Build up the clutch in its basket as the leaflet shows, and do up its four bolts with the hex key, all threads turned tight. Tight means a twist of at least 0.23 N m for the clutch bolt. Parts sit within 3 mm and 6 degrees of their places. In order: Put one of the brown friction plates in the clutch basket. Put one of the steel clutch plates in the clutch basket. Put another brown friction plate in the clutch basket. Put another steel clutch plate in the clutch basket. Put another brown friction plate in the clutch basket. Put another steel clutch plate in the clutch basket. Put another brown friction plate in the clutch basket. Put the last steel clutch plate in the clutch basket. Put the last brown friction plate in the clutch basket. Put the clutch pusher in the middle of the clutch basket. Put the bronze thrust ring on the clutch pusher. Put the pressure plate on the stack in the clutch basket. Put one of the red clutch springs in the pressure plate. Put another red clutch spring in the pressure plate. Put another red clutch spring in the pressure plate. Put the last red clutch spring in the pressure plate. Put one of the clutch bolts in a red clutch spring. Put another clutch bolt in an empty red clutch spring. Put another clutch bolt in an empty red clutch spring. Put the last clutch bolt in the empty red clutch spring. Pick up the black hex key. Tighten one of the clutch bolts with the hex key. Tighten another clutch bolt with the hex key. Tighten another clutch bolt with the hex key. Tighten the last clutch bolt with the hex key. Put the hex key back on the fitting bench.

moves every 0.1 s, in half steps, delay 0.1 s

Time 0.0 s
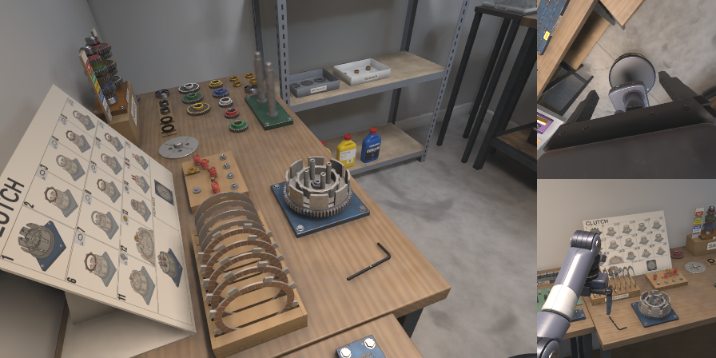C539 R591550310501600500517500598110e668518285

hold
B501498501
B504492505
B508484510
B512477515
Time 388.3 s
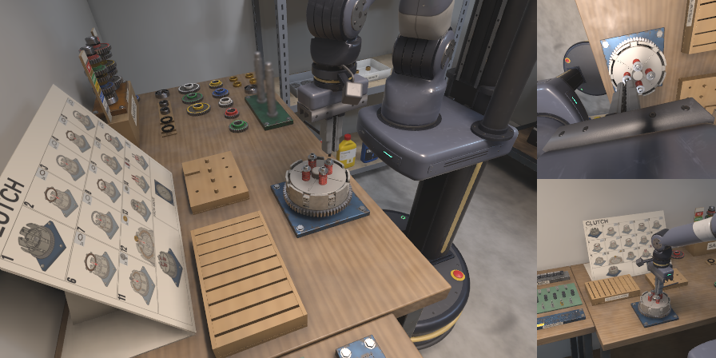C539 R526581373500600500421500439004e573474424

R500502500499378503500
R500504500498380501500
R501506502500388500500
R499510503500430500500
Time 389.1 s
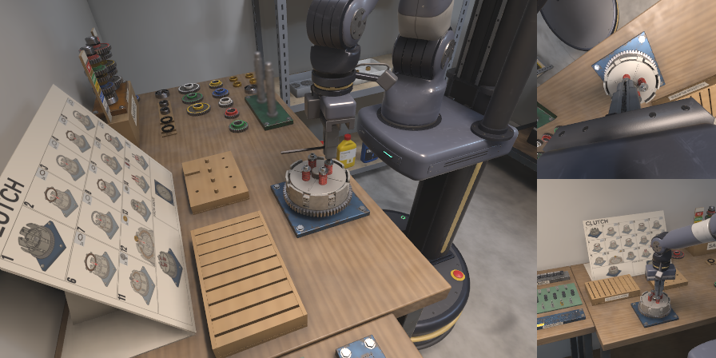C539 R526584373500600500509500400004e572474423

R501502502500528500500
R501502502500554500500
R501502502500564500500
R501502502499566498500
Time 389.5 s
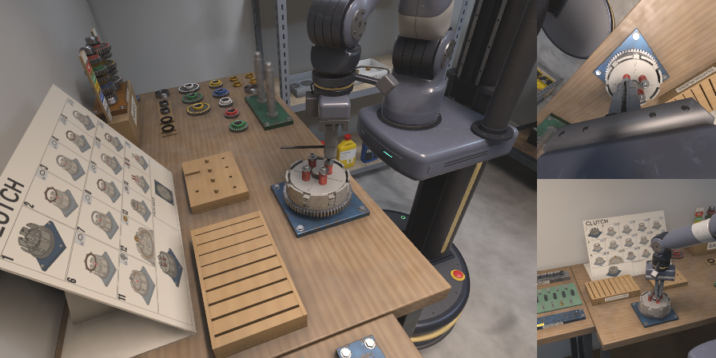C539 R526584373500600500478500402004e572474423

R500502500499566498500
R500502500500566500500
R501502502500566500500
R501500502500492500500
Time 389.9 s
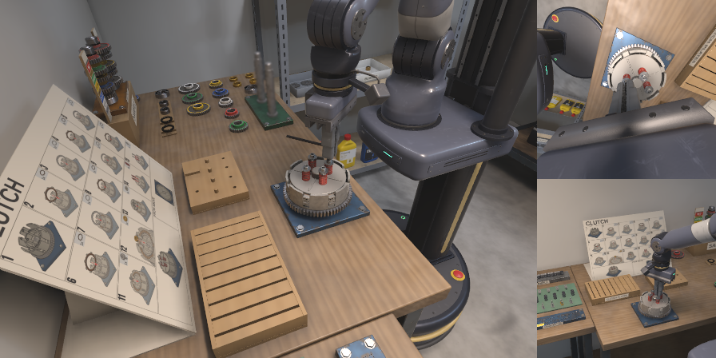C539 R526584373500600501436500424004e572474423

hold
hold
hold
hold
R498500501499518498500
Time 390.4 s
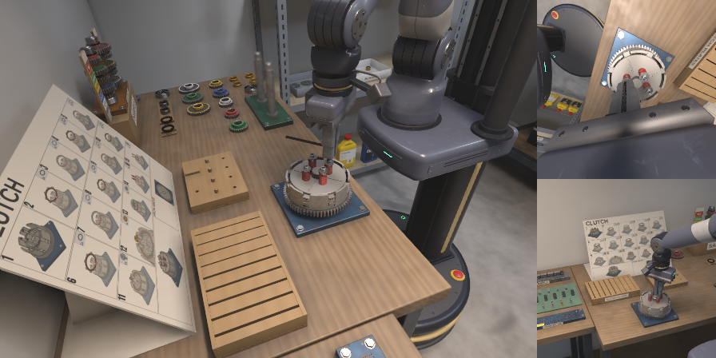C539 R526584373500600501448500415004e572474423

R498502501497536499500
R498502501498542501500
R498502501500538500500
R498502501500524500500
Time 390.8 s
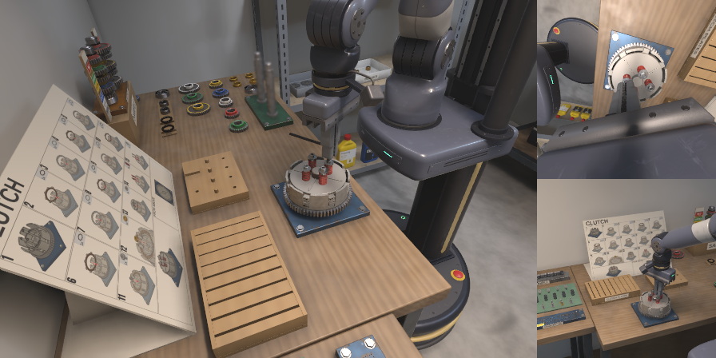C539 R526584373500600500429500429004e572474423

hold
R498502501498504501500
hold
R498502501498504501500
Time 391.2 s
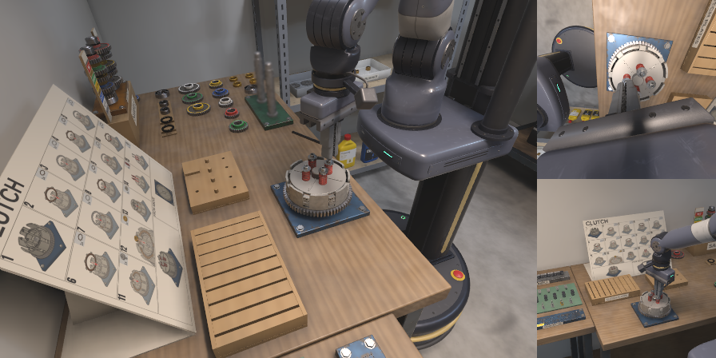C539 R526584373500600500425500434004e572474423

R498502501498512501500
R498502501498520501500
R498502501498516501500
hold
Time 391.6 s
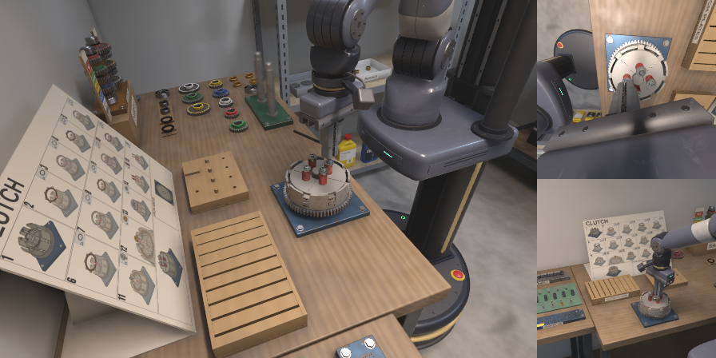C539 R526584373500600500419500441004e572474423

hold
R498500501498488501500
R498496501498476501500
R498484501500482500500
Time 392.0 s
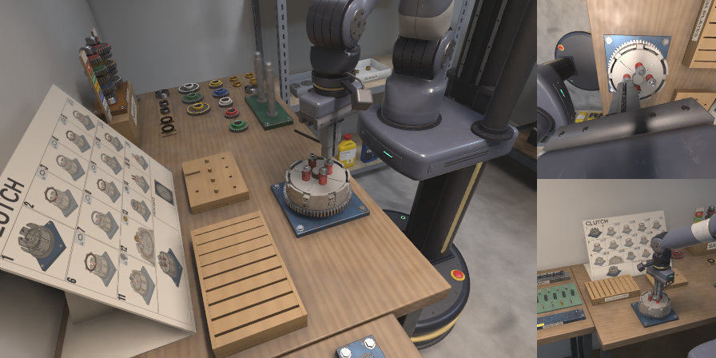C539 R526584373500600500423500437004e572474423

R498474501
R501480502
R501492502
hold
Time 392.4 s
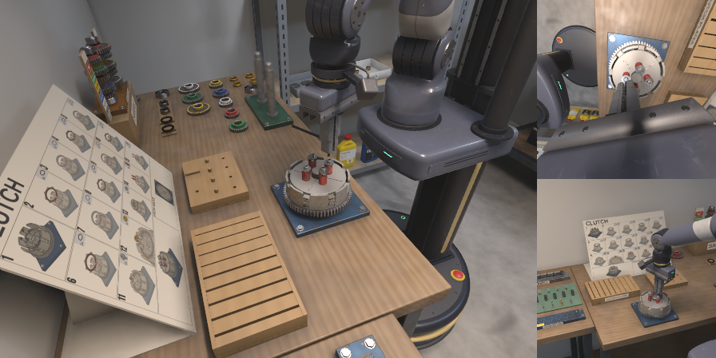C539 R526580373500600500426500433004e573474424

hold
R497498495500496500500
R493500485500492500500
R488500477500490500500
R485500472498492501500
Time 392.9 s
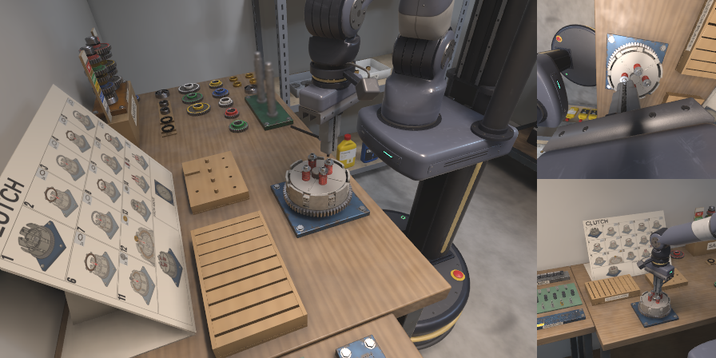C539 R525581371500600500429500430004e572475422

R487500475498492501500
R491500482500492500500
R495500492
hold
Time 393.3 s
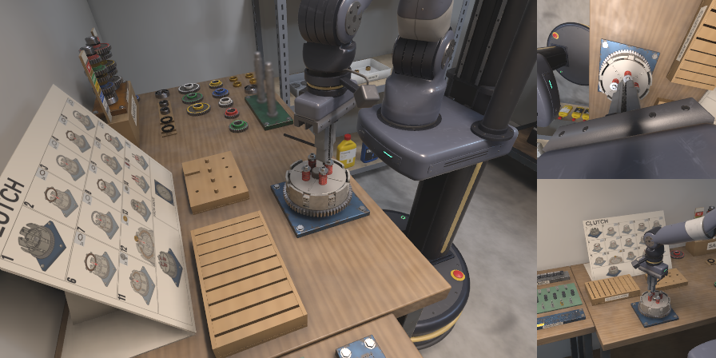C539 R522581365500600500433500426004e569476419

hold
hold
hold
R501502502
R502504503500498500500
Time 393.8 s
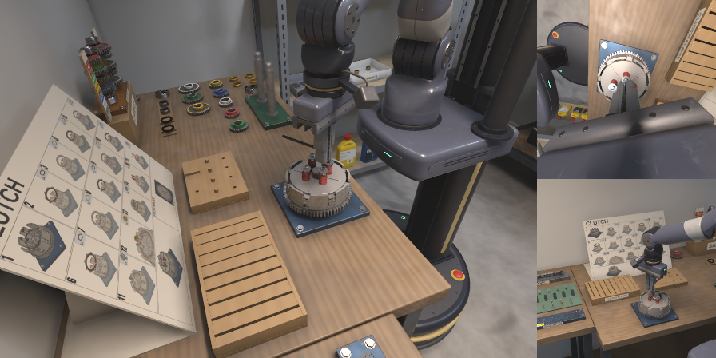C539 R522581365500600500433500426004e569476419

R502508503
R501510502
R498508501
hold
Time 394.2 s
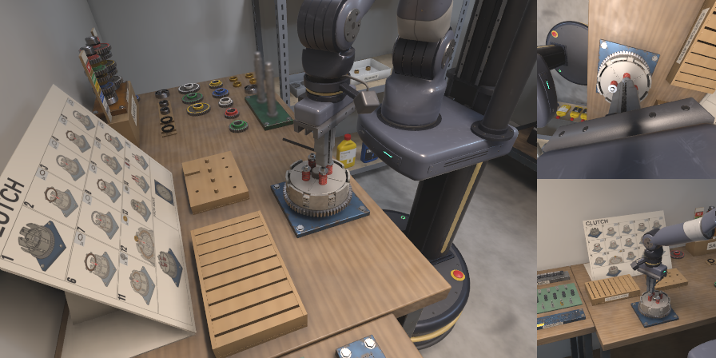C539 R522583365500600500434500425004e569476418

hold
R499500503498550501500
R499502503500600500500
R499502503500618500500
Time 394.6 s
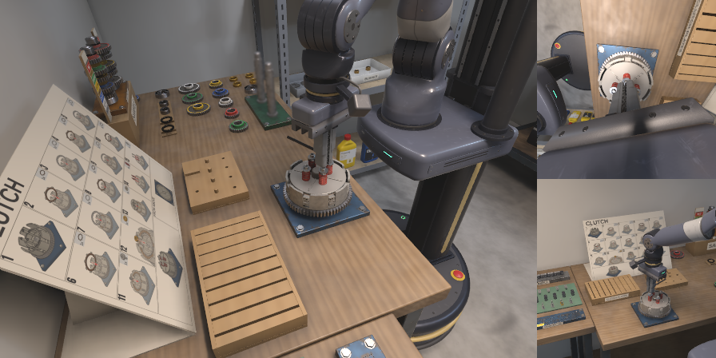C539 R522583365500600500411500454004e569476418

R499502503500618500500
R499502503499618498500
R499502503499620498500
R499502503500620500500
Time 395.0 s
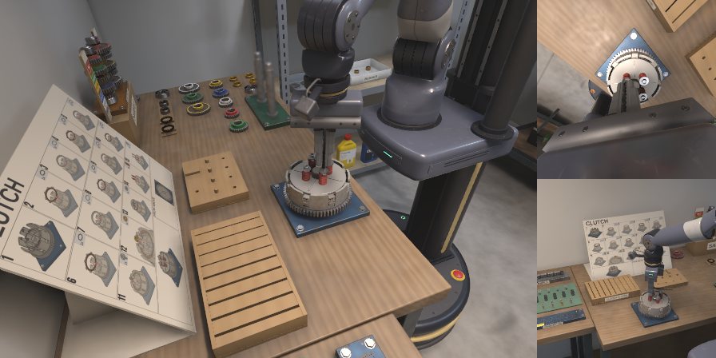C539 R522583365500600499408501539004e569476418

R499502503500620500500
R499502503499618498500
R499502503499620498500
R499502503499620498500
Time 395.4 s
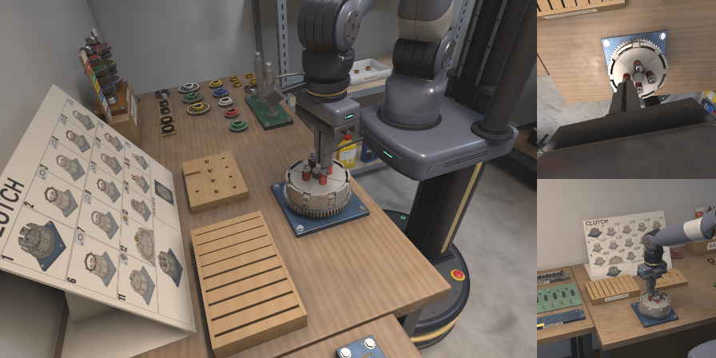C539 R522583365500600499473501596004e569476418

R499502503500620500500
R499502503502620499500
R499502503499618498500
R499502503499620498500
